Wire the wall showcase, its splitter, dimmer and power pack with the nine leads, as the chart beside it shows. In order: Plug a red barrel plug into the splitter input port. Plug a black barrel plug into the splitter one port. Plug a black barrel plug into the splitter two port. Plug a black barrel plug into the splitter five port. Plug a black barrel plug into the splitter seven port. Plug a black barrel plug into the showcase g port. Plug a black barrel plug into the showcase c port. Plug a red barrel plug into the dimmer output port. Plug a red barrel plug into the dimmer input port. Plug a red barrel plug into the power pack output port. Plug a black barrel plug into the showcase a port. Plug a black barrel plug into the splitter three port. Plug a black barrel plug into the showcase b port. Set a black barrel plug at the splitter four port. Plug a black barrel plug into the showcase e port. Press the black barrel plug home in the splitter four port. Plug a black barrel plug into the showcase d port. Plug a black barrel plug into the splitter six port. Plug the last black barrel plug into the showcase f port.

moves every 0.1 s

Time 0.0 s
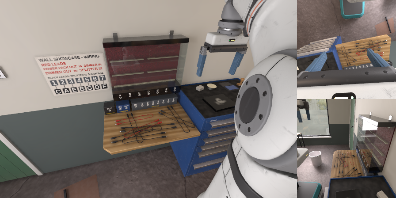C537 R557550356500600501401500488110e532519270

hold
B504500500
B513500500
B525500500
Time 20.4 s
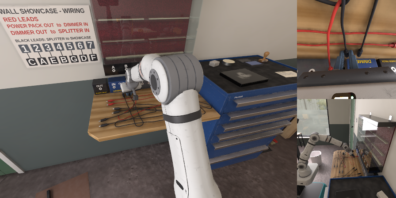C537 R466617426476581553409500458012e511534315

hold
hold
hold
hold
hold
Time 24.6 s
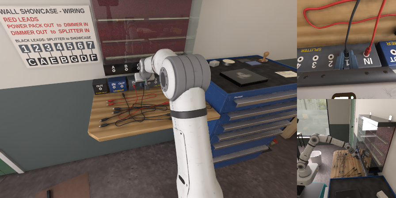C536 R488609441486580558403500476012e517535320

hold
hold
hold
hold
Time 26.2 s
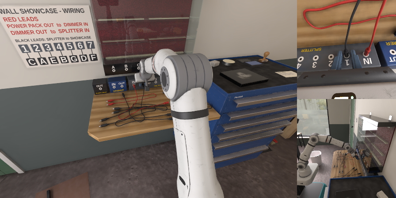C537 R489608440486579560403500476023e518534318

R500500500
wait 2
R501495496499500500494
R502489491
R502479482500498500500
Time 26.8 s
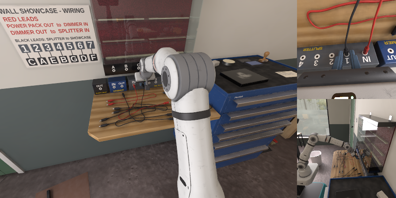C537 R489607438486579559403500476018e518533316

R500473474500495500500
R491469466500486500500
R480471461499476500500
R469476456499468500500
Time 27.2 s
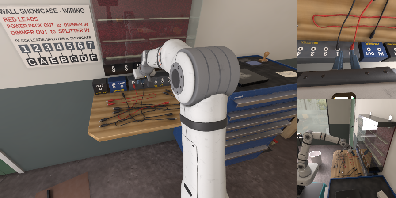C537 R485595426475579556409500459017e521527305

R463480453499462500500
R460485451499460499500
R460489450499459499500
R460496449499459499500
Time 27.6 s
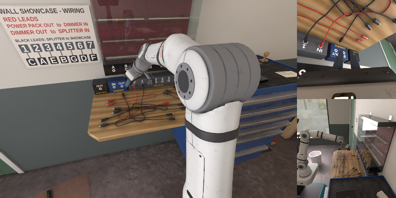C537 R468588404450580532448502415017e522524297

R462504450499459500500
R468515456499459500500
R475524464499460499500
R483532473499462499500
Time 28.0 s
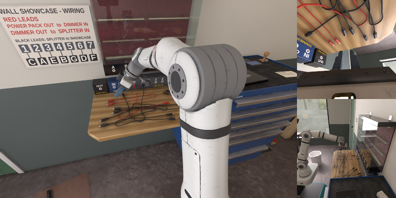C537 R457594389442581505494502400017e520525299

R489536480499465500500
R494532488499472500500
R498524493500481500500
R499514497500490500500
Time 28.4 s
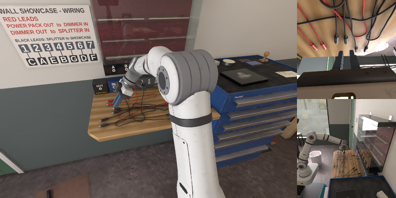C537 R454606383445582482533501406017e515530309

R500506498500496500500
R500502500
hold
R500500500500500500500
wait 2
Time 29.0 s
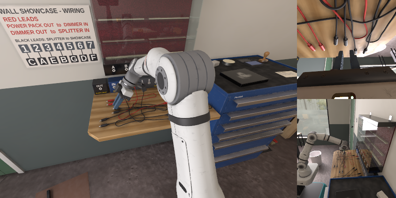C537 R454608382446582480537501407017e515531311

R501503500
R501509500500501500500
R501516501500503500500
R500520501500503500500
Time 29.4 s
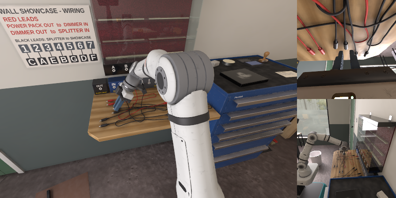C537 R454612383445582481535501406017e515531311

R500519501
R501515500
R501509500
R500504499
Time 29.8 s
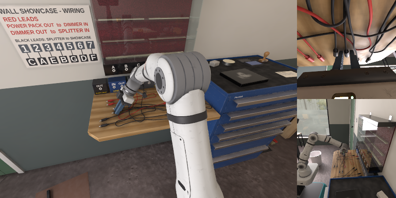C537 R454618383445582481534501406017e514532313

hold
hold
R500501500500500500483
hold
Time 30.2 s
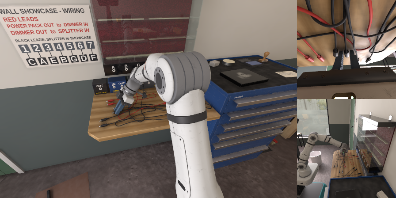C537 R454618383445582481534502406017e514532313

hold
R499501500
hold
hold
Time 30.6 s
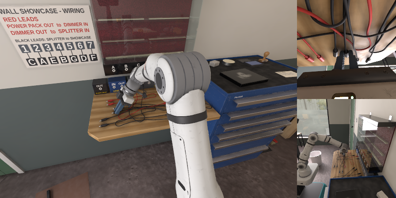C537 R454618383445582481534501406011e514532313

hold
hold
R500494500
R500485501500501500500
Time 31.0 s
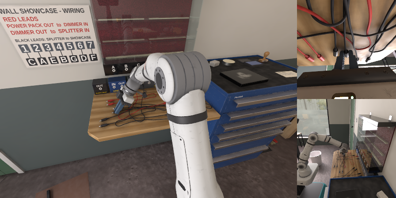C537 R454616383445582481534501406011e514532313

R504470503500505500500
R509460507500510500500
R519456516500519501500
R527460524500528501500
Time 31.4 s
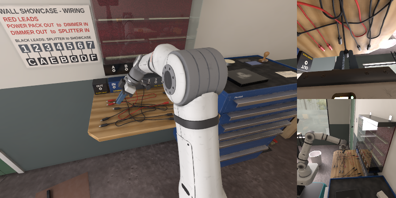C537 R458603386443581489521501402011e518528307

R536466532500536501500
R540472536500541501500
R542481539500543501500
R543490541501543501500
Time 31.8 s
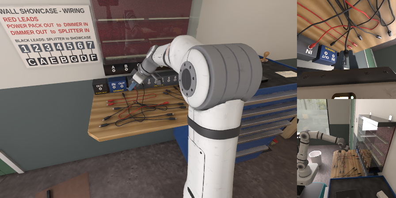C537 R476591402445580524460500408011e524524299

R543500542501543501500
R544509543501543501500
R544518543501542500500
R542525543502541500500
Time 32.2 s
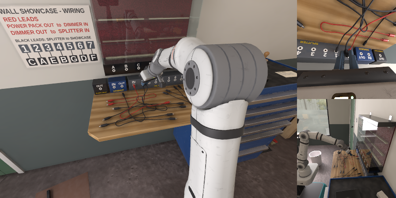C537 R494595419467579552416500446011e526524299

R534530540502534500500
R524531537502526500500
R512528532501515499500
R502522526501507499500
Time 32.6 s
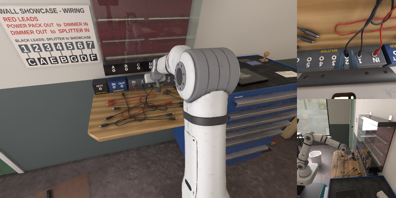C537 R502606433485578561403500475011e524529309

R498514515
R498506507
R499501501500500500500
hold
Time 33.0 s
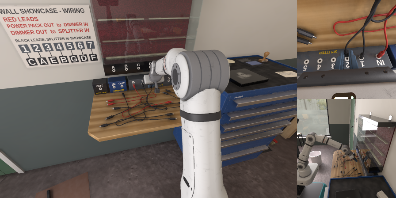C537 R502609436485578561403500476011e523531314

R500500500
hold
hold
hold
hold
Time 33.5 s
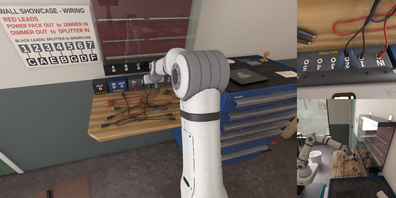C537 R502609436485578561403500476011e523531314

hold
hold
R499499504
R498499508
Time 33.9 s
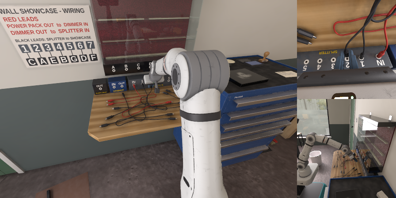C537 R502609436485578561403500476011e523531314

R498500510
R498500510
R498499510
R498500509
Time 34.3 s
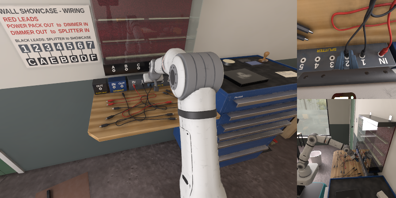C537 R501609440485578561403500476011e523533317

R498500509
R497500510
R497500509
R497500508
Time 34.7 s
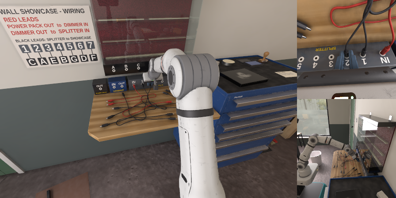C536 R500609443486579560403500476011e522535320

hold
hold
hold
R499500501
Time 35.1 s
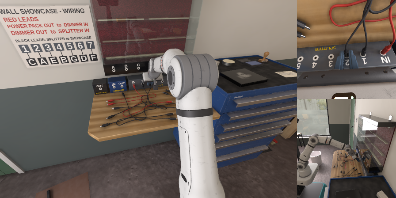C536 R500609443486579560403500477011e522535320

R500500499
R500500498
hold
hold
R500499498500500500512
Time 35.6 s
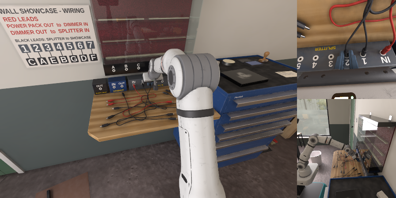C537 R500609443485578561403500477011e522534319

hold
hold
hold
hold
R500500500
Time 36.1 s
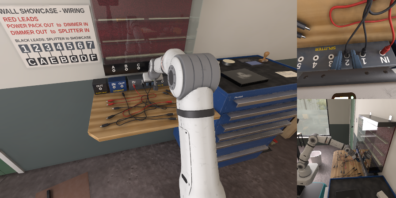C537 R500609442485578561403500477023e522534319

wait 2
R501496496
R502490492
R506479485
R510471481
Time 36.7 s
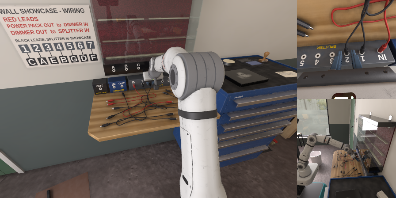C537 R501605439485578561403500477023e523532315

R518468485499499500500
R525470494499498500500
R536476505498497500500
R545480512498497499500
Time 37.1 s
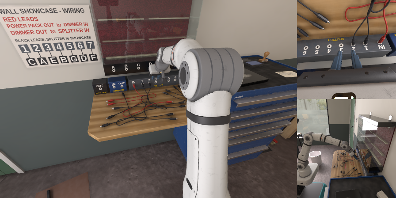C537 R511593436484578560403500474023e527529310

R553491516498496499500
R556502517498495500500
R555514516498495500500
R552523516499496499500
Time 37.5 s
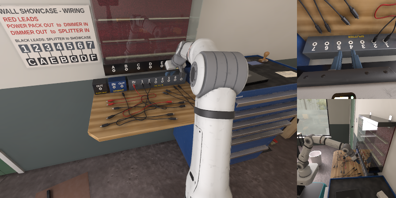C537 R533592443481580557405500468023e535533317

R546530514499497499500
R540532512499497499500
R530528509
R521522506500498500500
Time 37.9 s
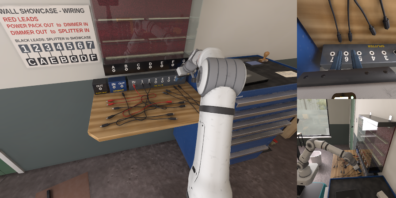C537 R549605447479581554407500464023e543539326

R512511503500499500500
R505505501
R501501500
hold
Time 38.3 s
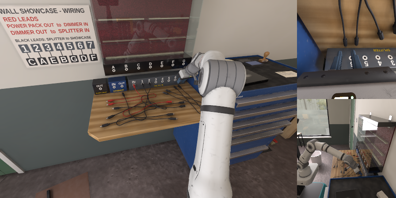C537 R553608448479581554407500463023e545541328

hold
hold
R500504500
R500509500
R500517500
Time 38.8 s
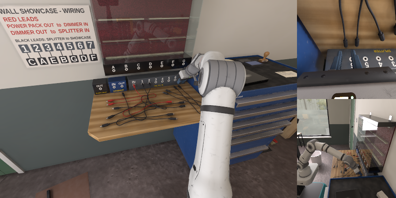C537 R553610448479581554407500463023e545541328

R500520500
R500519500
R500515500
R500509500
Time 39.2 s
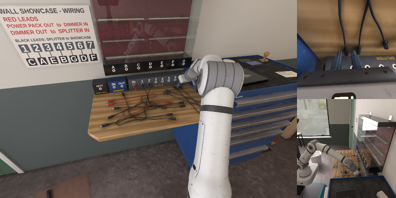C537 R553617449479581554407500463023e545543330

hold
R500502500
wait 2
R500502500499500500477
hold
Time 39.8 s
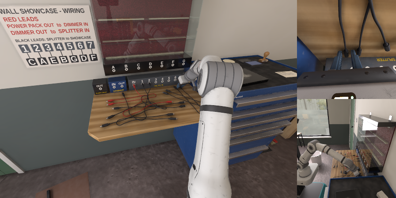C537 R553617449479581554407501463023e545543330

hold
hold
hold
hold
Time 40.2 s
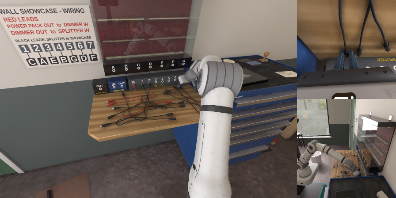C537 R553618449479581554407501463012e545543330

hold
hold
R499496500
R499489500
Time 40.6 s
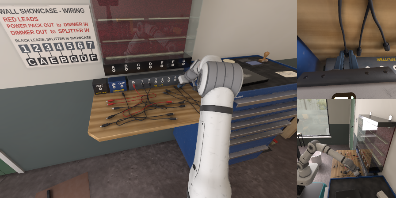C537 R553617449479582554407501463012e545543330

R500476500
R500468499501501500500
R498470498501502500500
R493477495501503500500
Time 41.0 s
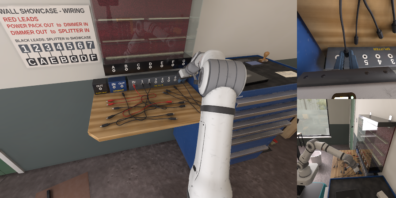C537 R552607448480581555407501464012e544540327

R483487487501505501500
R473493479502507501500
R470497476502507500500
R473499480501506500500
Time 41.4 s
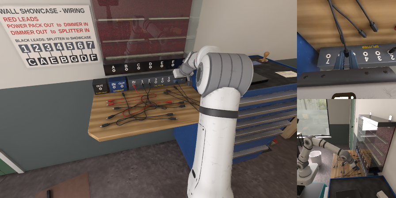C537 R542603440484580559404501473012e539534318

R481504491500504500500
R486508501500502500500
R491514512
R493514516
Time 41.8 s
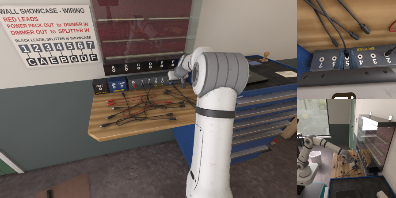C537 R537606441486580559403501476012e536533317

R497510513
R499505506
hold
R500500500500501500500
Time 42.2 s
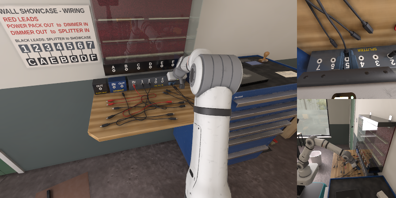C537 R536609444486580559403501476012e536535321

hold
hold
hold
R499499504
R498499508
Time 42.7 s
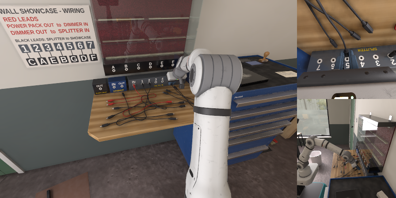C537 R536609444486580559403501477012e536535321

R497500510
R497499510
R498499509
R498499510
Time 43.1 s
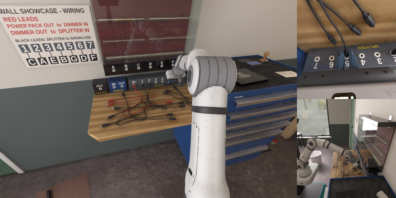C537 R535609449486580559403501477012e535538324

R498500509
R497499510
R497499510
hold
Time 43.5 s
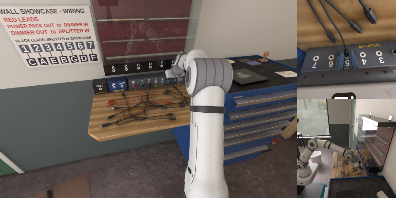C536 R534609451487580558403501477012e535539327

hold
hold
hold
R499500502
